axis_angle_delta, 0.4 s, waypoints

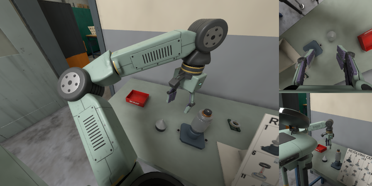R 555 4 202, 0 0 -100, 52 85 0, 68. Base. Camera 234 36 480, 71 33 -62, 42 -91 0

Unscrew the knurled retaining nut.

position: 1.0 -8.5 3.6; rotation: -0.01 -0.02 -1.00 11.4
